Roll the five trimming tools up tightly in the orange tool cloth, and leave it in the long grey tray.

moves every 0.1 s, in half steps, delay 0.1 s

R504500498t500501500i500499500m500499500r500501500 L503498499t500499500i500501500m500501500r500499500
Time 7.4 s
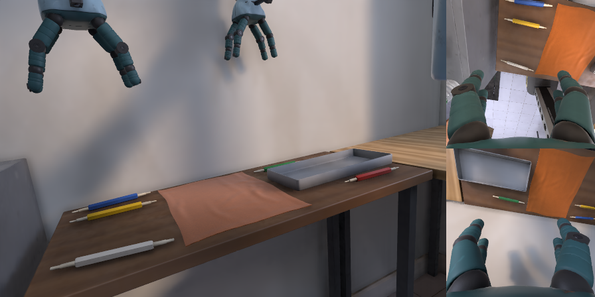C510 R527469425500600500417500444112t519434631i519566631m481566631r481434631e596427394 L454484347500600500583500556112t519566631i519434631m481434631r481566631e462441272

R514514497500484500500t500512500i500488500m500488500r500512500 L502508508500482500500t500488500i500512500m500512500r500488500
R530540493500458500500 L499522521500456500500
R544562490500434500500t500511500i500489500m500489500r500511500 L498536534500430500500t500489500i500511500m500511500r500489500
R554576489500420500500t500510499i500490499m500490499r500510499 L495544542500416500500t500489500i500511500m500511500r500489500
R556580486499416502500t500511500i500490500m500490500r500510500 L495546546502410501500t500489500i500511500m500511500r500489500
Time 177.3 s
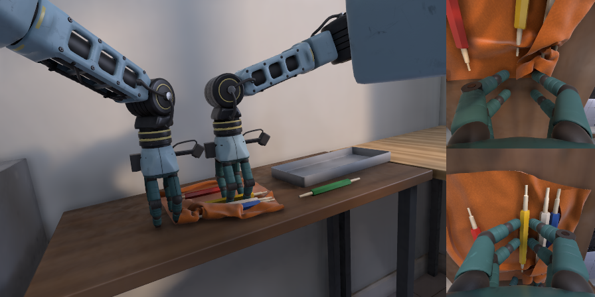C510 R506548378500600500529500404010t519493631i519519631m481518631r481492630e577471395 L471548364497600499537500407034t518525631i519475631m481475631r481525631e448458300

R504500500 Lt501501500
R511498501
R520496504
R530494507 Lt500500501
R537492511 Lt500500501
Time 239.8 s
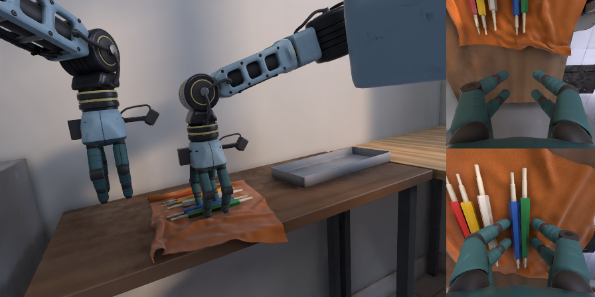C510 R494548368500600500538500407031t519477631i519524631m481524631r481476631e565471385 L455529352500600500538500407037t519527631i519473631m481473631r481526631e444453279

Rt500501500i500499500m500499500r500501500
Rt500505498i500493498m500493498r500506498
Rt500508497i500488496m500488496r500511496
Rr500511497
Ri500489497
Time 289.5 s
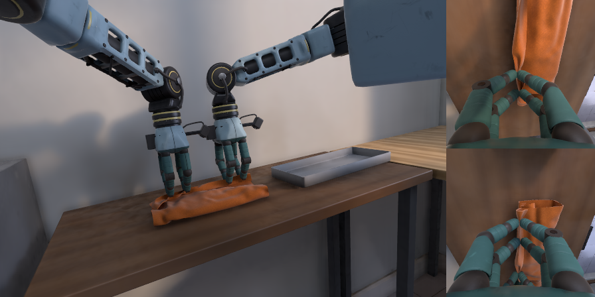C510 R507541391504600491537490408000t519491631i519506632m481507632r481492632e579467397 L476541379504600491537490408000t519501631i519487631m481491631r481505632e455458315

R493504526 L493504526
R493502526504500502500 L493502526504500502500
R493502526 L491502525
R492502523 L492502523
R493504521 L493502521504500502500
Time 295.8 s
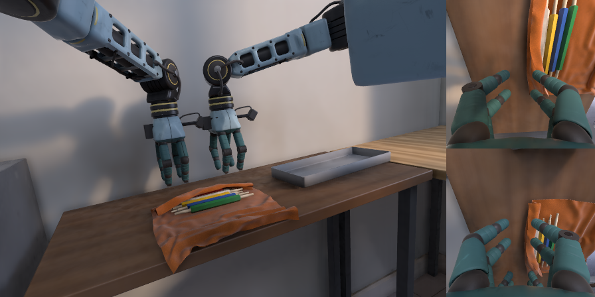C510 R504536399502600495537495407036t519473631i519526631m481526631r481474631e578464397 L473537386502600496537495407036t519527631i519474631m481474631r481526631e457457317

R513514489481500494500 L516514491481500494500
R513516489481500494500 L515516490481500492500
R513516489481500494500 L515516490481500492500
R513520489485500494500 L513520489483500493500
R511526488 L511526488
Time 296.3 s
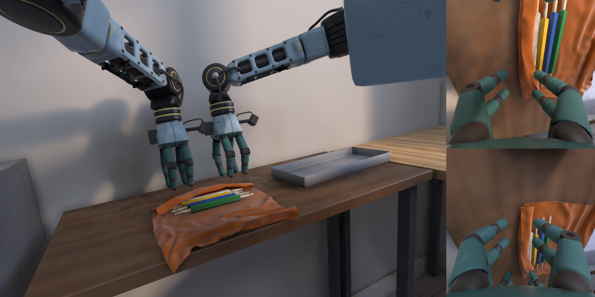C510 R506540397507598482536481409040t519472631i519528631m481528631r481472631e577468396 L476540385507598483537481409039t519528631i519472631m481472631r481528631e460460322

R508528486495500497500 L509528487
R510528482498500499500 L510526482
R509520480 L509520480
R510510478 L508510477
R511500481 L510500478e491492491
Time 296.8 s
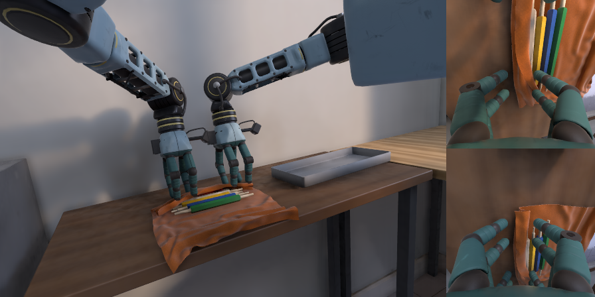C510 R508545394508598479536478409040t519472631i519528631m481528631r481472631e577471395 L477545382508597479536478410039t519528631i519472631m481472631r481528631e461463323

R510494482 L508492481
R509488484 L507488483
R509484484 L507486483
R509484480 L509484480
R511486476 L510486478
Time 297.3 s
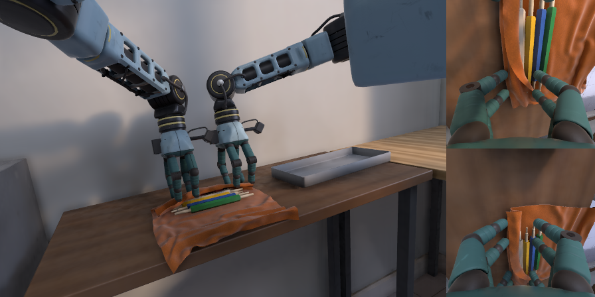C510 R509543391508598480536478409040t519472631i519528631m481528631r481472631e579470396 L479544378508598479536478409039t519528631i519472631m481472631r481528631e459461320

R512490470 L514490471
R516494463 L517494461
R520498456 L518496455
R520500452 L520498452
R521500450 L520500452
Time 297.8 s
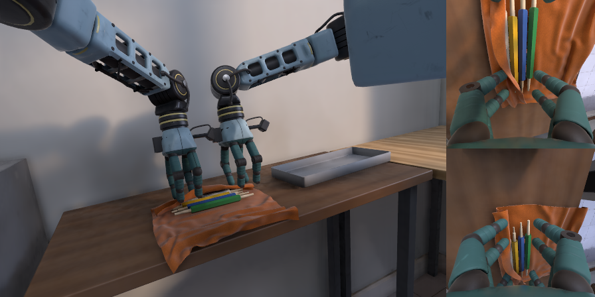C510 R512542384508598480536478409040t519472631i519528631m481528631r481472631e581469398 L481542372508598480536478409040t519528631i519472631m481472631r481528631e456459316

R520500452 L520500452
R520498452 L520498452
R521494454 L520494452
R520484456 L519484453
R518472459 L519472458e488478475
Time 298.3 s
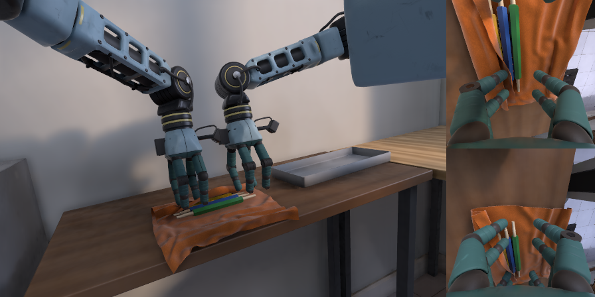C510 R515542375508598480536478409040t519472631i519528631m481528631r481472631e584469399 L485542363508598480536478409040t519528631i519472631m481472631r481528631e452458310

R514468467 L515468469
R510476478 L511476481
hold
hold
L501498498
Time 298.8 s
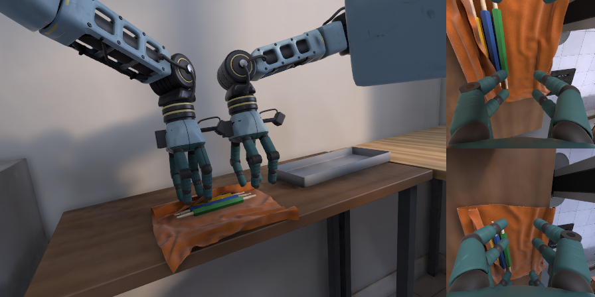C510 R517538370508598480536478409040t519472631i519528631m481528631r481472631e585466400 L487538358508598480536478409040t519528631i519472631m481472631r481528631e451455306

hold
hold
hold
hold
hold
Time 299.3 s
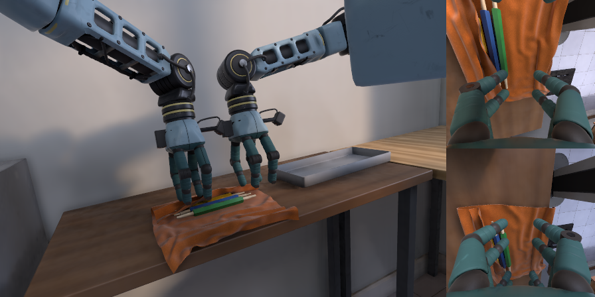C510 R517537370508598479536478409040t519472631i519528631m481528631r481472631e585466400 L487538358508597479536478410040t519528631i519472631m481472631r481528631e451454306

hold
hold
R521496491505500503500t500502500i500497500m500497500r500503500 L509500509505500503500t500503500i500498500m500497500r500502500
R541492484511500504500i500496499m500496499r500504499 L514500519511500504500t500515500i500486500m500485500r500514500
R558490477517500507500t500506499i500491498m500491498r500510498e536468517 L520500527517500507500t500516500i500484500m500484500r500516500
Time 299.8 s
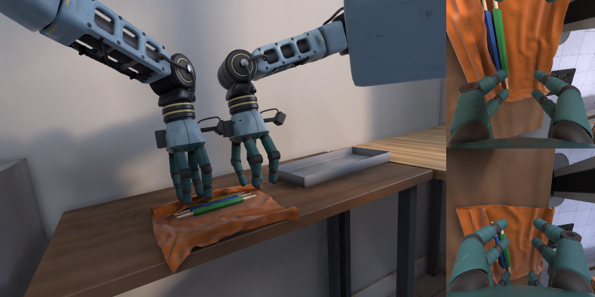C510 R518537370508598481536479409038t519473631i519527631m481527631r481473631e585466400 L487538359508598480536479409042t519529631i519471631m481471631r481529631e451454306

R565488474519500508500t500502500i500497500m500497500r500503500e539466517 L522500530519500508500e507496513
R565488474519500508500t500505499i500493499m500493499r500507499 L522500530520500509500
R565488474519500506500t500499501i500502501m500502501r500498501 L521500532521500507500
R565490474519500506500 L521502532521500507500
R562490475518500505500m500504501 L519502531521500507500
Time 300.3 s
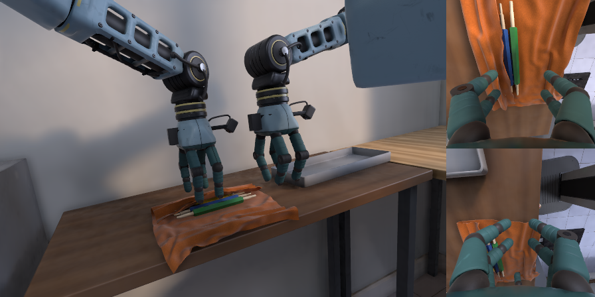C510 R530535365502600493537493407028t519477631i519521630m481521630r481479631e593460404 L491538365503600492537492408072t519544631i519456631m481456631r481544631e452454309

R547492480 L520502529519500506500
R527494488506500501500 L522502530519500506500
L521502532519500506500
L519504531520500509500t500499500i500502500m500502500r500498500
L515514522519500508500i500501500m500501500r500499500
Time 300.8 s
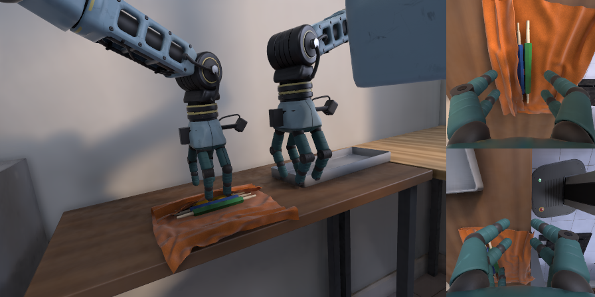C510 R537534363500600500537500407032t519476632i519524631m481524631r481476631e597457405 L494539372498600505537506407072t519544631i519456631m481456631r481544631e454454312

L509526512517500507500
L505534503513500505500
L503536499514500503500t500499500i500501500m500501500r500499500
L502528496t500495500i500507500m500507500r500493500
L503518495508500502500i500505500m500505500r500495500
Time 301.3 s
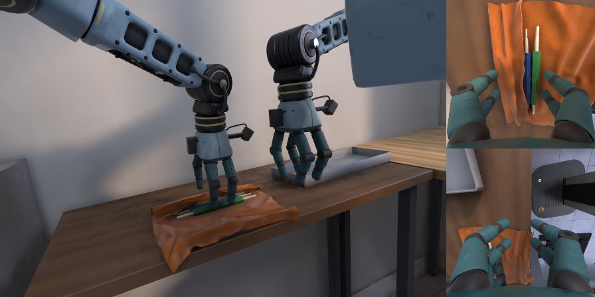C510 R537534363500600500537500407032t519476632i519524631m481524631r481476631e597457405 L495544374494599515537517409070t519543631i519457631m481457631r481543631e455455314

L504506493i500505500m500505500r500495500
L505500491504500502500t500496500i500503500m500503500r500497500
L505500491504500502500i500505500m500505500r500495500
L503500490505500503500t500496500m500504500r500496500
L503500490t500497500i500505500m500505500r500495500
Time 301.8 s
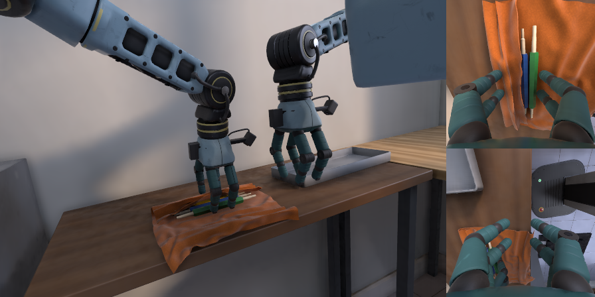C510 R537534363500600500537500407032t519476632i519524631m481524631r481476631e597457405 L496546373493598518537520409057t519537631i519463631m481464631r481536631e454456313

L504498489505500503500t500496500i500504500
L505498491i500505500m500505500r500495500
L505498491506500501500t500496500
L505500491506500501500i500504499m500504499r500496499
L505500491506500501500t500493499i500510498m500509498r500491498
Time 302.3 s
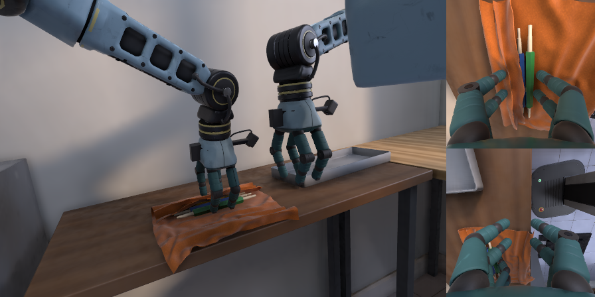C510 R537534363500600500537500407032t519476632i519524631m481524631r481476631e597457405 L496546372491597522537524410045t519531631i519470631m481470631r481530631e454456312

L506500489505500503500t500499500i500502500m500502500r500498500
L506500489507500504500t500496499i500506499m500506499r500494499
L505500491507500504500t500497500i500501501m500501501r500499501
L505500491510500503500t500497500i500503500m500503500r500497500
L503500490510500503500t500497501i500502501m500502501r500498501
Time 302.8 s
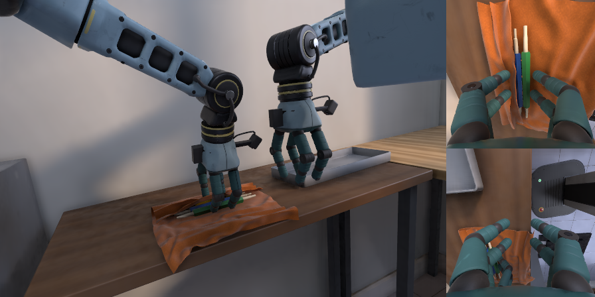C510 R537534363500600500537500407032t519476632i519524631m481524631r481476631e597457405 L497546370489596526536528411033t519526630i519476630m481476630r481524630e453457311

L504500489510500503500t500496501i500504501m500504501r500496501
L504500489511500504500t500496500
L506500489513500505500t500495500i500505500m500505500r500495500
L506500489515500506500t500498499i500503499m500502499r500498499e497504496
L505500491515500506500t500495499i500508498m500507498r500493498e500500500
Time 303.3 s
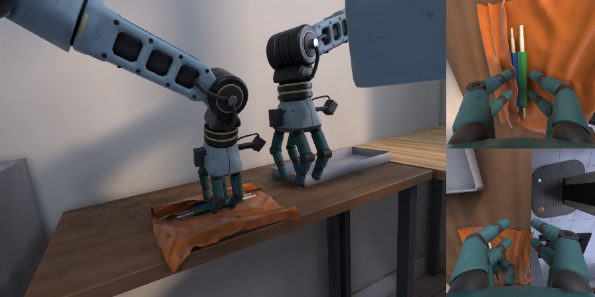C510 R537534363500600500537500407032t519476632i519524631m481524631r481476631e597457405 L498546369487593534535536414023t519520631i519481631m481480631r481519631e452458310

L505500491t500499499i500503499m500503499r500497499
L503496495t500500501i500498501m500499501r500501501
L503476495498500499500i500496501m500497501r500503501
L500454488490500497500t500506501i500492501m500493501r500508501
L493446467479500493500m500494500
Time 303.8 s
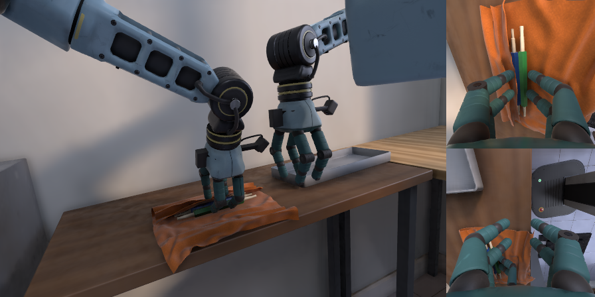C510 R537534363500600500537500407032t519476632i519524631m481524631r481476631e597457405 L498545368485591538534541416020t519519631i519482631m481482631r481518631e452457309

R499500497 L482452442469500490500i500495500r500505500
R482502488 L472466418462500486500
R461504479 L466478404457500483500
R443504471 L464484396455500482500
R436504467 L464488398455500482500
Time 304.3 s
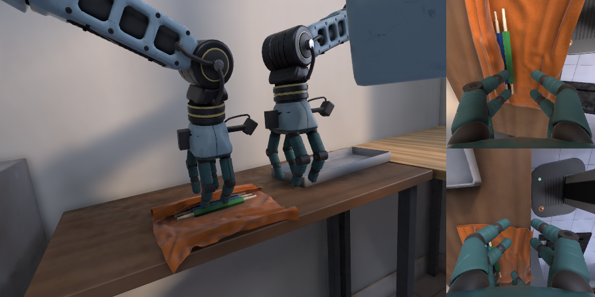C510 R535535362500600500537500407032t519476632i519524631m481524631r481476631e594458404 L495537357491597521537523410032t519524631i519476631m481476631r481524631e448451299

R434504466 L475492425467500486500
R438504468 L487496454
R456504476
R476502485501500503500
R492500493 L501498498497500501500
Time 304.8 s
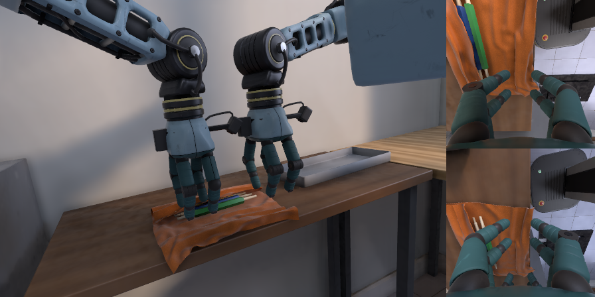C510 R523536355501600500537500407032t519476632i519524631m481524631r481476631e582460399 L490536343500600501537501407032t519524631i519476631m481476631r481524631e446450288

L503498499
hold
hold
R510520490t500503499i500497499m500497499r500503499 L511520492t500498499i500503499m500503499r500497499e499518506
R515540481t500507498i500491498m500490498r500510498 L518542487t500493498i500509498m500509498r500491498e497532510
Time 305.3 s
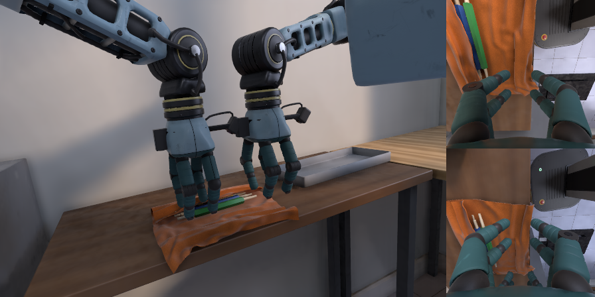C510 R521536355500600500537500407032t519476632i519524631m481524631r481476631e581460398 L490536343500600500537500407032t519524631i519476631m481476631r481524631e446450288

R519554478t500503499i500497499m500496499r500504499 L520556484t500498499i500503499m500503499r500497499e500542516
R514556483t500507498i500490497m500490497r500510497 L516556488t500494499i500509498m500509498r500491498
R510552490t500499501i500502501m500502501r500497501 L511550492t500499500i500502500m500502500r500498500
R506546494 L506542497t500495499i500508498m500508498r500492498
R504530497m500505502r500495502 L504530497t500503502i500496502m500496502r500504502
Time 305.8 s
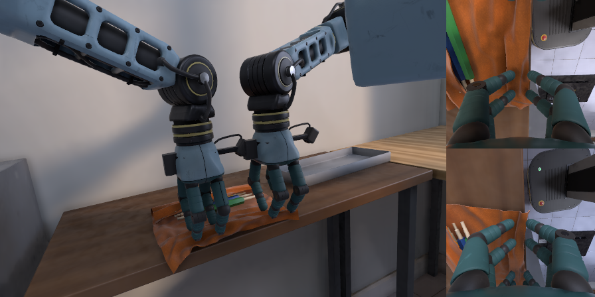C510 R523546352500600500537500407019t519482630i519517629m481516630r481483630e579465397 L493546341500600500537500407018t519518630i519484629m481484629r481516629e445456291

R503516499t500504500i500498501m500497501r500503501 Lt500498502i500501502m500501502r500499502
Rt500505500 Lt500498501i500501502r500499502
Ri500496500 L503502499t500495500m500503501
Rt500504500i500496500m500495500r500505500 Lt500494499i500504500m500504500r500496500
Rt500505500i500496500m500495500r500505500 Lt500495500i500505500m500505500r500496500
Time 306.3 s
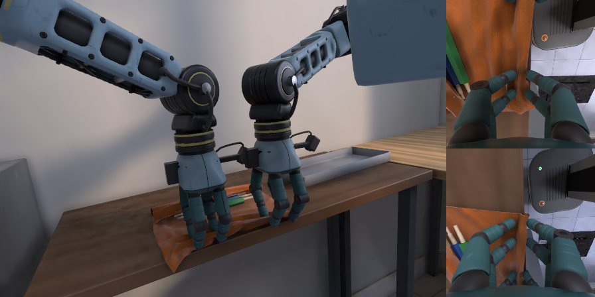C510 R524548352500600501537501407016t519485631i519516631m481515631r481484631e579467397 L493548340500600500537500407012t519515631i519486631m481485631r481514631e446458292

Ri500496500m500495500 Lt500495500m500505500r500496500
Rt500504500i500496500m500495500r500504500 Lt500496500i500504500m500504500r500496500
Rt500504500i500496500m500495500r500504500 Lt500495500i500504500m500504500
Rt500504500i500496500m500495500r500504500 Lt500495500i500504500m500504500r500497500
Rt500504500i500495500m500495500r500504500 Lt500495500i500504500m500504500r500497500
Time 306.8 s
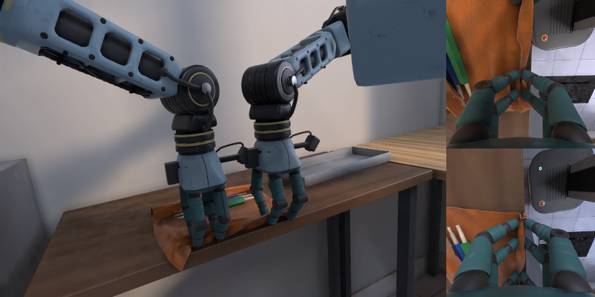C510 R524548352500600501537501407005t519490631i519512631m481509631r481490631e579467397 L493548341500600500537500407000t519508631i519491631m481491631r481509630e446458292

Rt500503500i500494500m500500499r500504500 Lt500494499i500502500m500504500r500502500
Rt500499500i500494499m500500499r500505500 Lt500498499i500501500m500505500r500502500
Ri500493499 Li500501499m500506500
Ri500492499r500505500
Rr500500499 Lt500495498i500505498m500504498r500496499
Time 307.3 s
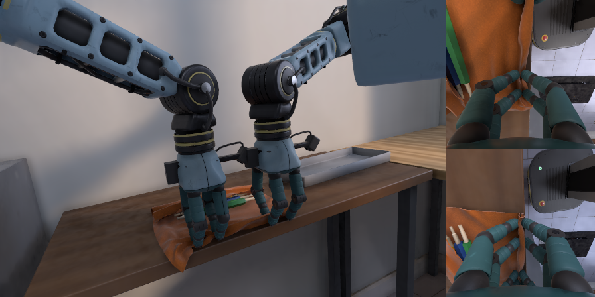C510 R524548352500600500537501407002t519490631i519508632m481510632r481493631e579467397 L493548341500600501537501407000t519507632i519491631m481495632r481511631e446458292

Rt500501499i500496498r500502499 Lt500491496i500513495m500511494r500488495
Rt500507498i500489495m500490496r500509496 Lt500486494i500519491m500517490r500481492
Rt500511495i500483490m500483492r500516492 Lt500485493i500521490m500519489r500480491
Rt500514493i500478487m500479489r500521489
hold
Rt500513494
R504498497i500478488 L503498495
R505492496 L504492493
R504486493 L505486491
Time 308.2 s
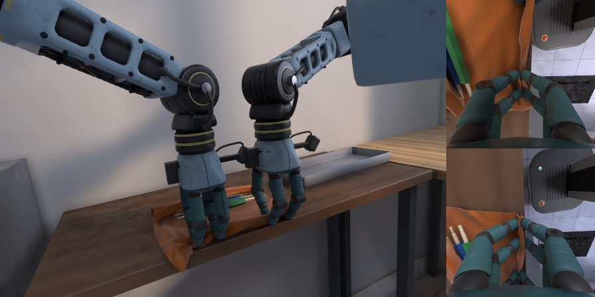C510 R524548352500600500537500407000t519490631i519507632m481509631r481493631e579467397 L493548341500600500537500407000t519507632i519491631m481496631r481510631e446458292

R504482493 L506482489
R504484493
Lr500481490
hold
hold
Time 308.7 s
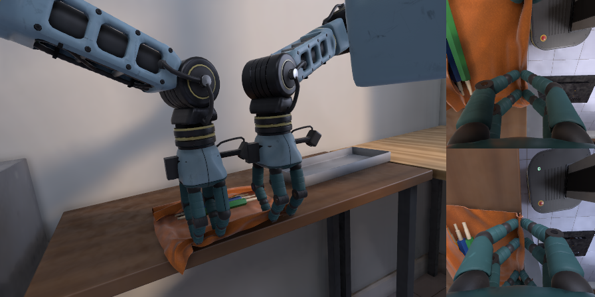C510 R524546350500600500537500407000t519490631i519507632m481509631r481493631e579466397 L493546339500600500537500407000t519507632i519491631m481496631r481510631e445457290

hold
R508498486490500497500 L508496486490500497500
R513496473480500491500 L513494473479500493500
R517494464470500488500 L517494461470500488500
R518494459467500486500 L519494458467500486500
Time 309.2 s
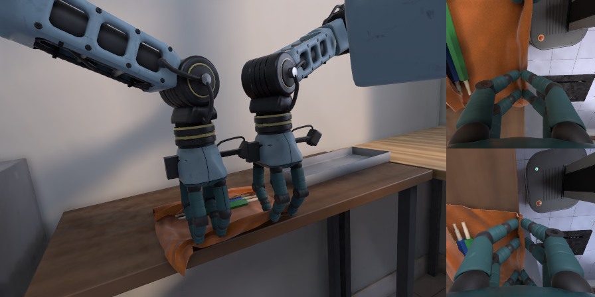C510 R525546349501600497537496407000t519490631i519507632m481509631r481493631e579466397 L494546337501600496537496407000t519507632i519491631m481496631r481510631e445457290

R519494458466500488500 L520494456467500486500
R519494458467500489500 L520492456467500489500
R513494468475500491500 L516494467475500491500
hold
hold
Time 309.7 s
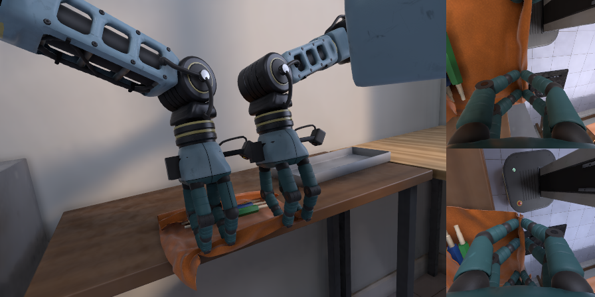C510 R528544341510596476536474410000t519491631i519507632m481509631r481493631e582471398 L497544329510597476536474411000t519507632i519492631m481496631r481510631e446458292

R504500497 L502500496
hold
hold
hold
hold
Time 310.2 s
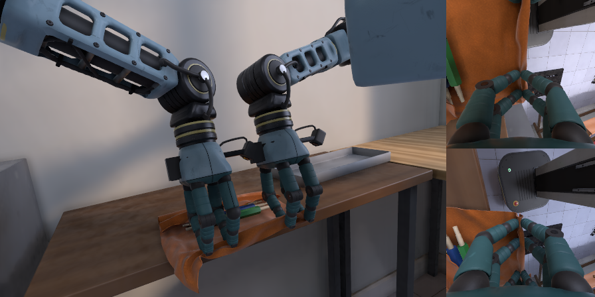C510 R528544340511596473535471411000t519491631i519507632m481509631r481493631e582472398 L498544328511596473536471411000t519507632i519492631m481496631r481510631e446458292

R498470512507500504500 L498470512507500504500
R492444527515500506500 L492444527513500505500e500466488
R483424548520500509500 L483424548520500509500e501460487
R477424563523500508500 L477422563522500510500e502460492
R471434578523500508500 L471434578522500510500e504468502
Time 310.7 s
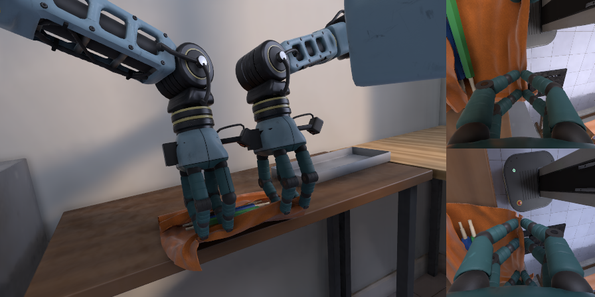C510 R527540342509597477536475410000t519491631i519507632m481509631r481493631e583467399 L497540330510597477536475410000t519507632i519492631m481496631r481510631e446454291

R467448589523500508500 L467448589522500510500
R466472595525500509500 L466472595525500509500
R465494597525500509500 L465494597525500509500
R467518594525500509500 L467518594525500509500
R468534587524500511500 L468534587524500511500
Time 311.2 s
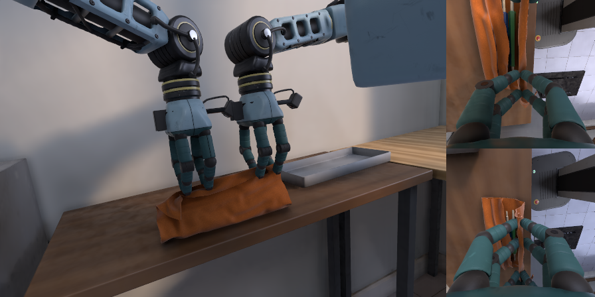C510 R520529361503600493537493407000t519490631i519507632m481509631r481493631e584459400 L490529349503600493537493408000t519507632i519492631m481496631r481510631e447450293

R473546579522500510500 L473546579522500510500
R476552569520500509500 L476552569520500509500
R479548564517500507500 L477550563517500507500e510518535
R478542561513500505500 L478542561513500505500
R478530561 L478530561510502503500
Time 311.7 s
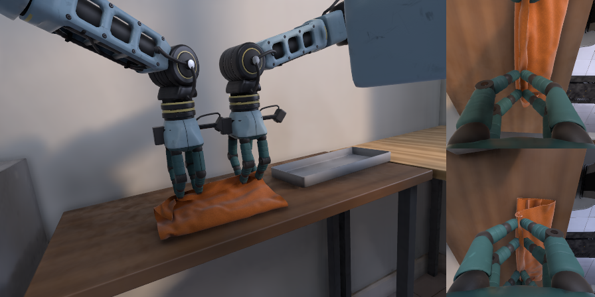C510 R514537376498600507537507407000t519490631i519507632m481509631r481493631e583461400 L483537364497600506538507408000t519507632i519491631m481496631r481510631e448453300

R478522561507500504500 L478522561508500502500
R480514562 L478516561
R478512561505500503500e489504494 L478512561505500503500
R478510561 L478510561505500503500
R479510559505500503500 L480510557
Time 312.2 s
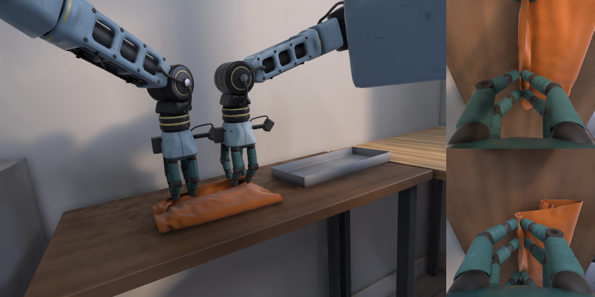C510 R509542389496599511537512408000t519490631i519507632m481509631r481493631e582464399 L478542377496599510537511408000t519507632i519491631m481496631r481510631e451456307

R488506543 L486506542
R494504524 L492504523504500502500
L498500508
hold
hold
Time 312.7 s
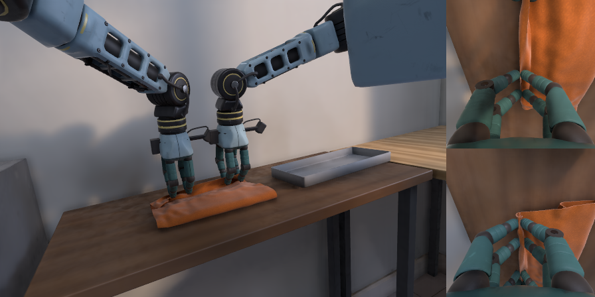C510 R506543397495599513536514408000t519490631i519507632m481509631r481493631e581464398 L475544384495599512537513408000t519507632i519491631m481496631r481510631e453458312

R501512503490498497500 L499512502490500497500
R500522504479498493500i500479488r500520489 L499522506481500492500t500486493r500481491
R500522504479500493500t500508496i500486492m500487493r500513493 L500522504480500491500t500492495i500513493m500511493r500488494
R501508503487500495500t500498499i500501497m500500498r500498498 L501508503t500504498i500499498m500496498r500500498
R503476499502500501500t500490500i500512499m500510500r500488500 L503476499502500501500t500512499i500490500m500486500r500509500
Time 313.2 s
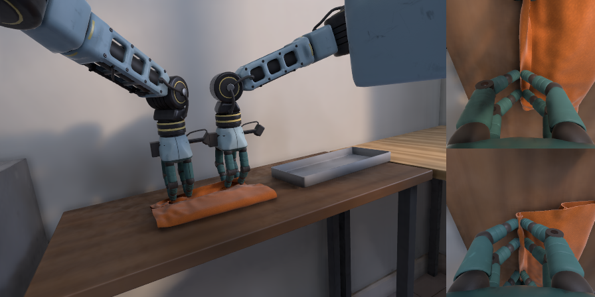C510 R506546397498600506537506407000t519490631i519507632m481509631r481493631e580467397 L475546385498600506538506408000t519507632i519491631m481496631r481510631e455460315

R502450496513500505500t500489501i500514499m500511500r500486500 L504450497513500505500t500513500i500487500m500484500r500511500
R502450496t500491501m500511501r500488501 L505450496i500489501r500510501
Rt500497500i500506500m500505500r500494500 Lt500504501m500494501r500505501
Rr500498500 Lm500498500
hold
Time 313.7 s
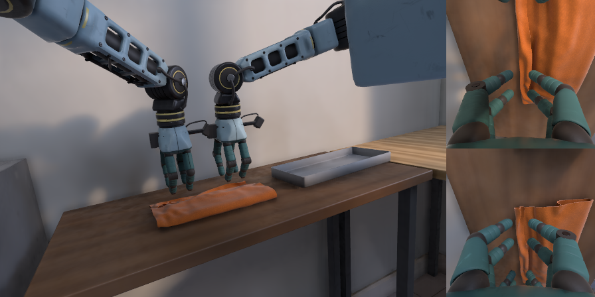C510 R506540397496599510537510408025t519480631i519520630m481520631r481480631e581463398 L475540385496599509538510408024t519520631i519480631m481480631r481520631e454457313

R503498499
hold
L501498498
R503500499t500504500i500496500m500496500r500504500 L501500498t500494499i500505500m500504500r500495500
R503506499 L503506495
